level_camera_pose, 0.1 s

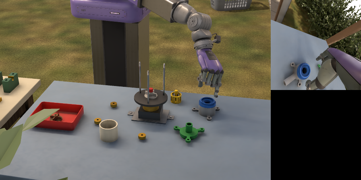R 239 662 1246, -19 98 -9, 46 1 -89, 44, tips 15 4 122, 15 91 122, 6 36 87, -8 32 78, -19 32 71. Base. Camera 1561, -1 47 88, 100 2 0
R560666561481598491546501411044t500500500i500500500m500500500r500500500l500500500 B500500500

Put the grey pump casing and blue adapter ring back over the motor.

R560670562482598490547500412044
